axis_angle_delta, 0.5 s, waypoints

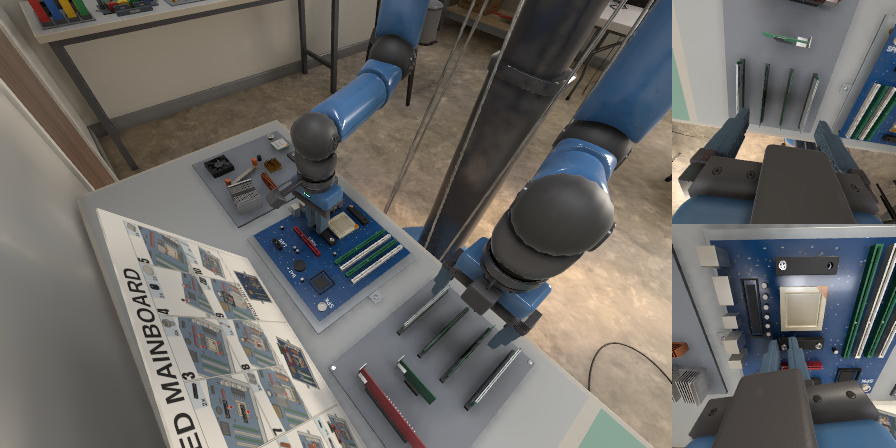R 439 -67 38, 0 0 -100, -17 99 0, 15. L 399 262 126, 0 0 -100, 0 -100 0, 94. Base. Camera 675 271 556, -40 -47 -78, -78 62 3

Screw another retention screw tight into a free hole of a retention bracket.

right position: -0.1 0.0 0.1; rotation: -0.07 0.08 0.99 0.1; gripper: 0.0
left position: 0.0 0.0 0.0
base: 0.0 0.0 0.0
